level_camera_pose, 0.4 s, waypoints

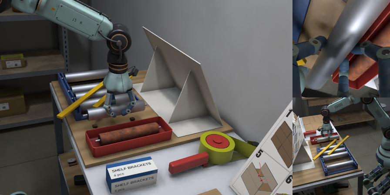R -62 513 835, 0 100 0, 43 0 -90, 37, tips 0 -34 146, 16 15 143, -16 15 143. Base. Camera 596, 3 48 88, 100 -7 0
R485628459500600500543500410037t500500500i500500500m500500500 B500500500

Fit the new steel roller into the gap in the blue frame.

R484623459500600500543500410022t500519494i492489495m507490495
